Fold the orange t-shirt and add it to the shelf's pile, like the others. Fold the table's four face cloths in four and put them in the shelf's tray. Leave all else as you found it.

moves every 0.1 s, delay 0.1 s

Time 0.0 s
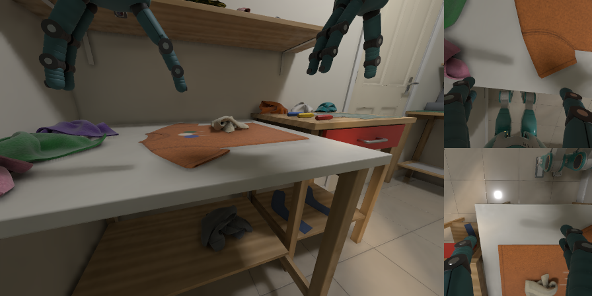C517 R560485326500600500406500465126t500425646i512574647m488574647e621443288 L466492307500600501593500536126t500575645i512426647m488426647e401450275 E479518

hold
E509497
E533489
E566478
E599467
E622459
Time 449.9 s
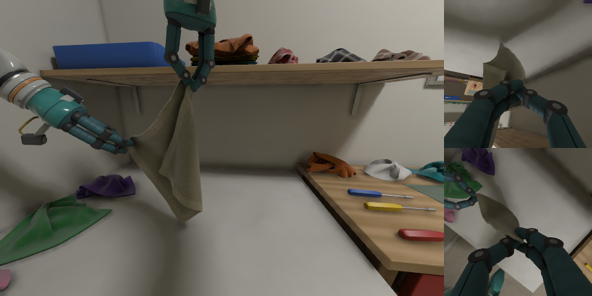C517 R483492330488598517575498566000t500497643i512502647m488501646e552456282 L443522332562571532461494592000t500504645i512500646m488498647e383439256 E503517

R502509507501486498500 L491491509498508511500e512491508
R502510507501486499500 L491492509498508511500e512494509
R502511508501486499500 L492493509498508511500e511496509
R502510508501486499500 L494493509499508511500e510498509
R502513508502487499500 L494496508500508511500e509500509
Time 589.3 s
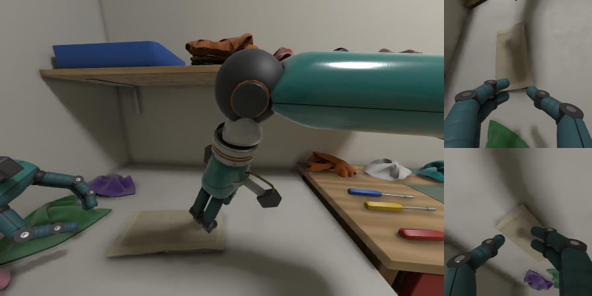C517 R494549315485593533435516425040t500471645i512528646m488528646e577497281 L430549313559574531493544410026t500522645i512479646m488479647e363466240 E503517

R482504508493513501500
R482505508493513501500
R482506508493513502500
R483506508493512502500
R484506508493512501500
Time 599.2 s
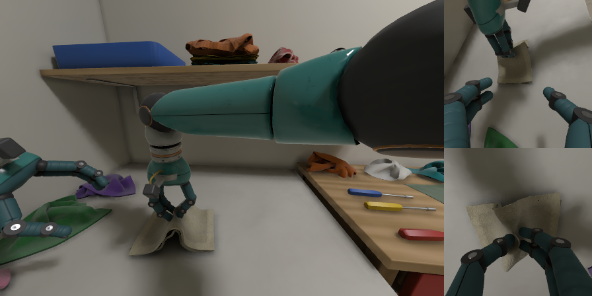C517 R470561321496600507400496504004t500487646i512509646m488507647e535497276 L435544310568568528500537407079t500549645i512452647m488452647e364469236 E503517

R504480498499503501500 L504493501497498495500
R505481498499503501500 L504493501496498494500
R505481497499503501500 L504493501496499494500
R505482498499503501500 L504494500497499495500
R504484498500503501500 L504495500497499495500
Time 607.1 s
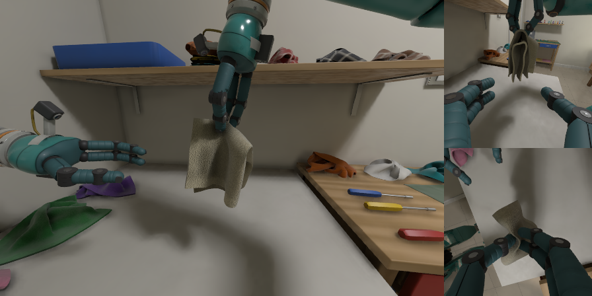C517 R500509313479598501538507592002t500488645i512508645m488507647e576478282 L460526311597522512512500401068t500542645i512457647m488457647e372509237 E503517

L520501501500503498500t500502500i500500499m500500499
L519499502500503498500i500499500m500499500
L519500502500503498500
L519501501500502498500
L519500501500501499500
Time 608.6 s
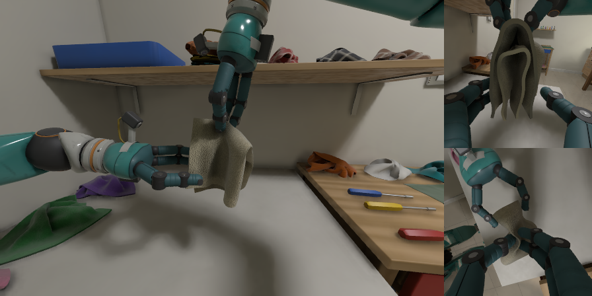C517 R499507317479598501538507592002t500488645i512508645m488507647e575476286 L489527317598517505506500400069t500544645i512457647m488457647e385516255 E503517

L501500501
hold
L500500500
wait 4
Lt500498500i500501500m500502500
L500499501500500501500t500495500i500505500m500505500
L500498501
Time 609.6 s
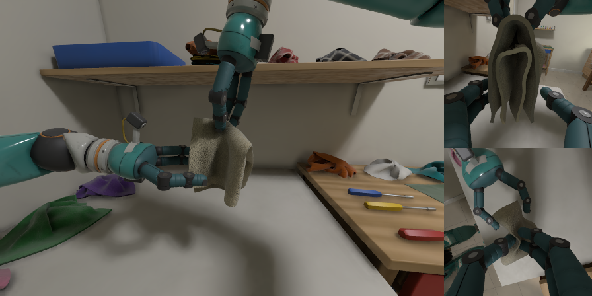C517 R499506317479598501538507592002t500488645i512508645m488507647e575476286 L490527317598517506506500400068t500543645i512457647m488458647e385516255 E503517

Lt500495500i500505500m500505500
L500499500t500495500i500505500m500505500
L500498501501501500500t500495500i500505500m500505500
Lt500495500i500505500m500505500
L500500500500500500500t500495500i500505500m500505500
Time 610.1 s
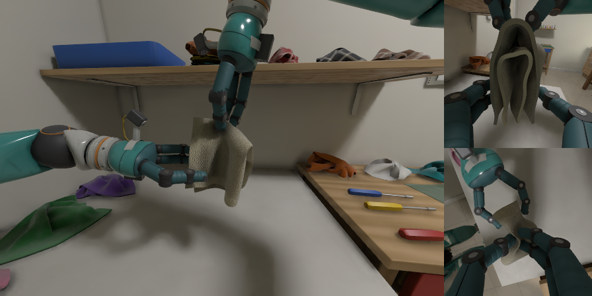C517 R499506317479598501538507592002t500488645i512508645m488507647e575476286 L489526317598518505505501400053t500535645i512465647m488465647e385515256 E503517

Lt500495500i500505500m500505500
Lt500495500i500506500m500505500
Lt500495500i500506500m500506500
Lt500495500i500506500m500506500
Lt500495500i500506500m500506500
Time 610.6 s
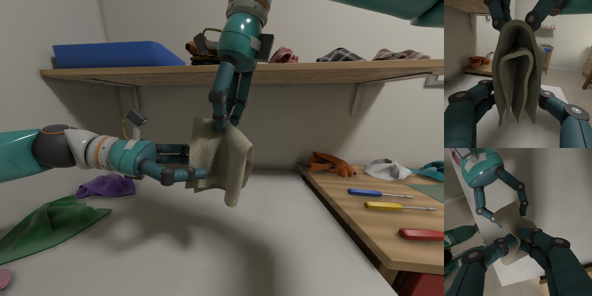C517 R499506317479598501538507592002t500488645i512508645m488507647e575476286 L489526317598518505505500400039t500528645i512472647m488472647e385515256 E503517

Lt500495500i500506500m500506500
Lt500495500i500506500m500506500
Lt500495500i500506500m500506500
Lt500495500i500506500m500506500
Lt500495500i500506500m500506500
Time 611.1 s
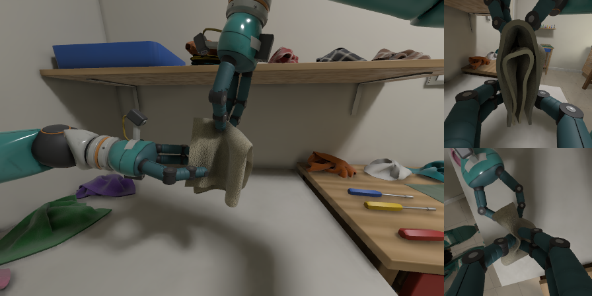C517 R499506317479598501538507592002t500488645i512508645m488507647e575476286 L489526317598518505505500400023t500521645i512481647m488480647e385515256 E503517

Lt500495500i500506500m500506500
Lt500495500i500506500m500506500
Lt500495500i500506499m500506499
Lt500495500i500507499m500506499
Lt500495500i500507499m500507499
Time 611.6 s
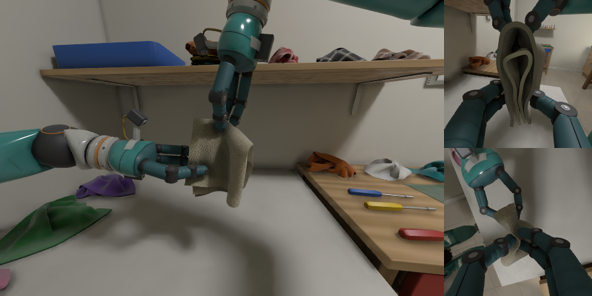C517 R499506317479598501538507592002t500488645i512508645m488506647e575476286 L489526317598518505505500400010t500515646i512488647m488488647e385515256 E503517

Lt500494499
Lt500499499i500508499m500507499
Li500508499m500508499
Li500509499m500508499
Li500509498m500509498
Li500505498m500505498
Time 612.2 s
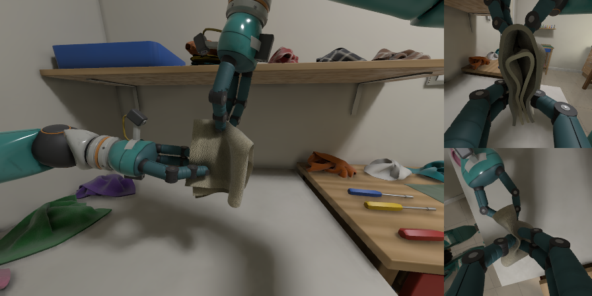C517 R499506317479598501538507592002t500488645i512508645m488506647e575476286 L489526317598518505505500400008t500518647i512493649m488493648e385515256 E503517

Lt500490497i500508496m500507497
Lt500486495i500510495m500510495
Lt500484494i500512494m500512494
hold
Lm500511495
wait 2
Rt500502498i500501499m500499498
Rt500493500i500510501m500509500
Rt500486501i500516502m500517500
Rt500485501i500516501m500518500
hold
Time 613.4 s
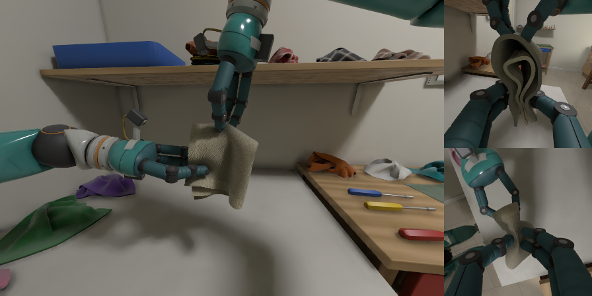C517 R499506317479598501538507592020t500480645i512518647m488516647e575476286 L489526317598518505505500400006t500516646i512493648m488494648e385515256 E503517

Rt500496500m500506500
Ri500502500
hold
hold
hold
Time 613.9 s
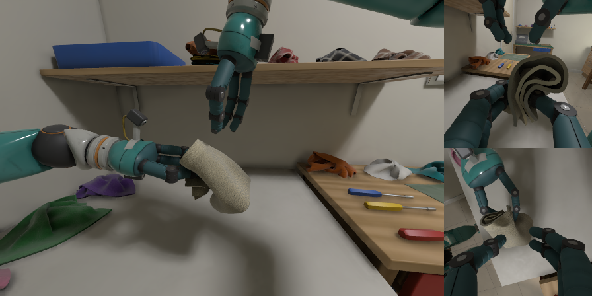C517 R499506317479598501538507592035t500473646i512525646m488525647e575476286 L489526317598518505505500400006t500516646i512493648m488494648e385515256 E503517

hold
hold
hold
hold
hold
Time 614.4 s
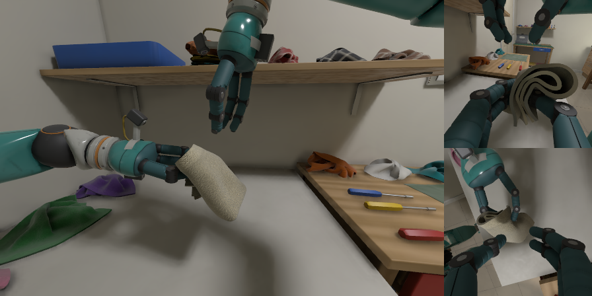C517 R499506317479598501538507592035t500473646i512526646m488525647e575476286 L489526317598518505505500400006t500516646i512493648m488494648e385515256 E503517

R501495500 L499500501500500501500
R502489500 L498499501500499502500
R503483500500499501500e503486500 L497499501499499504500
R504480500e507480499 L496499501499499505500
R506479499501499501500e507482498 L495498502500498505500
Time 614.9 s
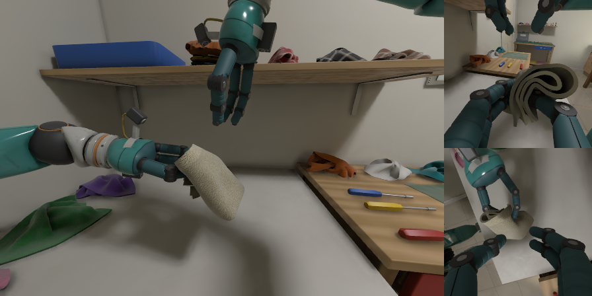C517 R500501317478598501537508593035t500473646i512526646m488525647e576470286 L488525318597522506506500400006t500516646i512493648m488494648e383512257 E503517

R507482499501498501500 L495499503500498505500
R507486499500498502500 L494498503500498506500
R509493499500499502500 L494499503500498507500
R511497499501498503500 L494497503502498508500
R512500498502498504500 L494496503505498508500
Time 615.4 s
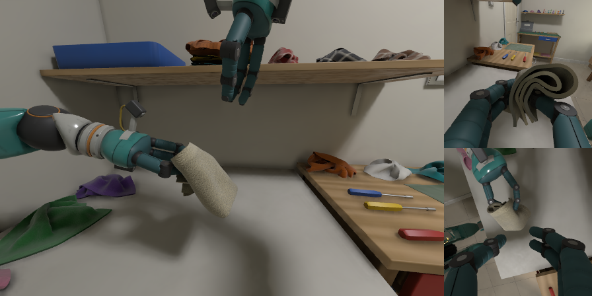C517 R505496313475597502535507594035t500473646i512526646m488525647e582470280 L486527315594533510510501400005t500516646i512493648m488493648e381506254 E503517

R515501498502498505500 L492495503506497509500
R517502498502498505500 L491494503507497509500
R518502497502498505500 L492494504507497509500
R519503497502497504500 L492494504506497509500
R521503497502497504500 L491492504506497509500
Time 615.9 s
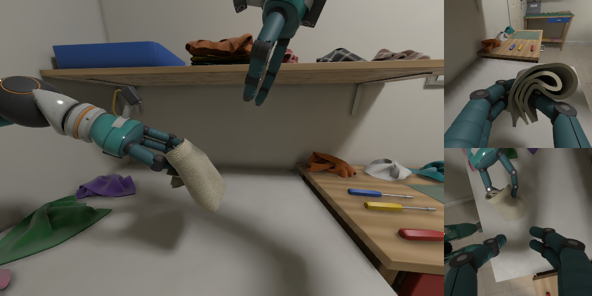C517 R514496312466594504530507595035t500473646i512526646m488525647e594475276 L482524317587546519514515402005t500516646i512493648m488493648e376494255 E503517

R521504496502498505500 L491491504506497509500
R521504496501498505500 L491491504506497509500
R522504497501498504500 L491491504506497510500e496475501
R521504497502498504500 L490491504507497510500
R521505497502498505500 L491491504507497509500
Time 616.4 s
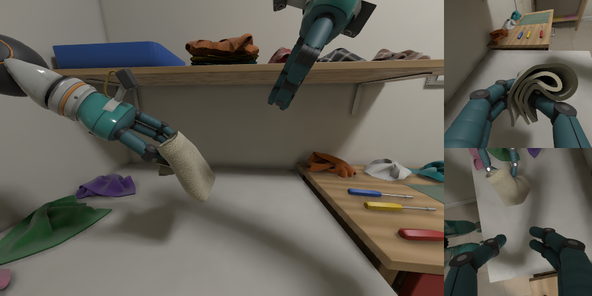C517 R525498310458591506526506597035t500473646i512526646m488525647e606480268 L476520320576558530515530406005t500516646i512493648m488493648e374481255 E503517

R520505497502497505500 L492491504506497509500
R519505498502497504500 L491491504506497509500
R518505499502498505500 L492491504506496509500
R517506499503499506500 L492491504506496509500
R516508499504499506500e514515482 L492490504507496509500
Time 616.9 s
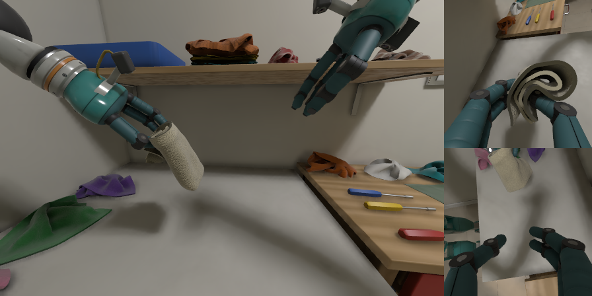C517 R536501309449586508521504598035t500473646i512526646m488525647e616485258 L471515322563565542515543411005t500516646i512493648m488493648e373474255 E503517

R516509499504498506500e512517483 L492490503507496509500
R516510499503498506500 L492490504506496508500
R516512500503499506500 L493490504506496508500
R515512500504499506500 L493489504507496509500
R515514500504498506500 L493489504507496509500
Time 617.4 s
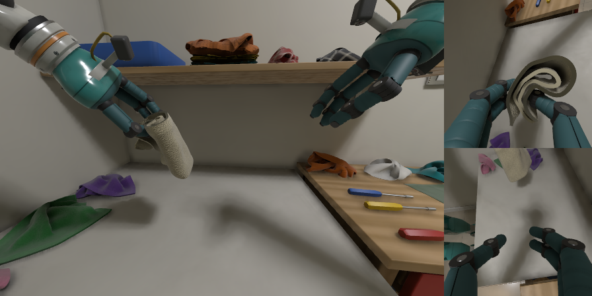C517 R544504313439578512518499598035t500473646i512526646m488525647e622492252 L466507329548568555514556419005t500515646i512493648m488493648e373468260 E503517

R515515500504498506500 L493489504506496509500
R515516501503499507500 L493489504506496508500
R514517501503499507500 L493488504507496508500
R514518501504499506500 L493488504507496509500
R513518501504498506500 L493488504506496509500
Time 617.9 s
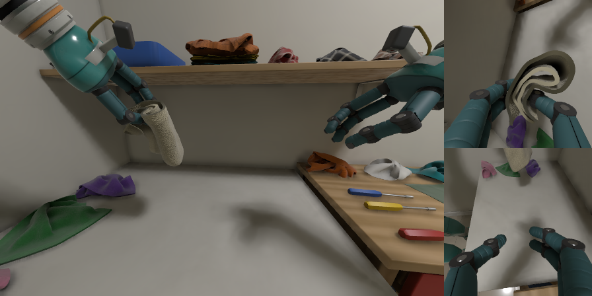C517 R551512313429569516516494599035t500473646i512526646m488525647e626500242 L462501331532567567510568427005t500515646i512493648m488493648e375465262 E503517

R513519501504498506500 L493488504506496509500
R512518501503499506500 L493489504506496508500
R511517501503499505500 L494490503506497507500
R509514501503499504500 L495491503505497506500
R506510501502499503500 L497494502503498505500
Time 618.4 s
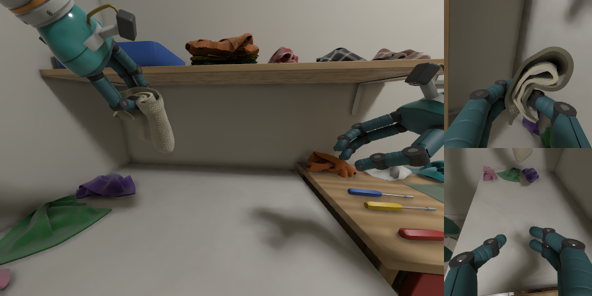C517 R558522314422559518515489598035t500473646i512526646m488525647e626508235 L458495334518562576504577436005t500515646i512493648m488493648e377463264 E503517

R503505500 L499497501
hold
R500500500
hold
hold
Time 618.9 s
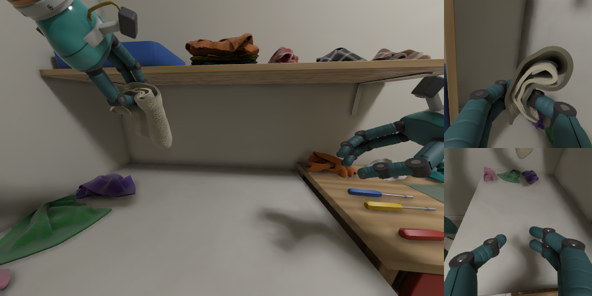C517 R559524314420558518514488598035t500473646i512526646m488525647e625509234 L457493334515562577502578437005t500515646i512493648m488493648e378463265 E503517

hold
L499499500501501502500
L499498500501504505500
L499498499501506507500
L499498499501507509500
L499497499502508511500
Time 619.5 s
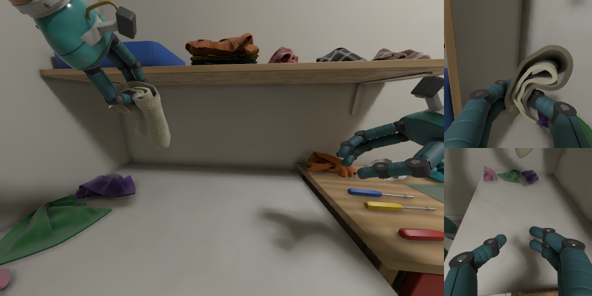C517 R559524314420558518514488598035t500473646i512526646m488525647e625509234 L457493334515562577492578439005t500515646i512493648m488493648e377461264 E503517

L498496499502509512500e499490497
L498496499501510512500
L498496499501510511500
L499497499502509511500
L499496499502509512500
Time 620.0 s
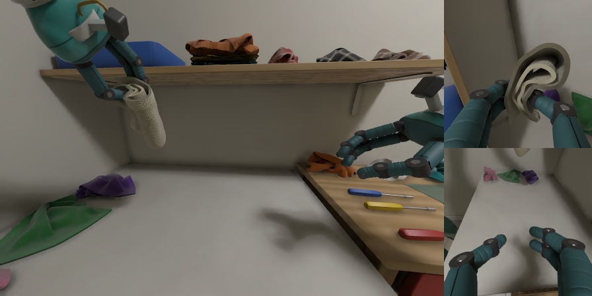C517 R560526310420558518514488598035t500473646i512526646m488525647e626511230 L457493329515563576464575445005t500515646i512493648m488493648e378460259 E503517

L498496499502510512500
L498496499501510512500
L498496499501509512500
L498496499502509512500
L499496499502510511500
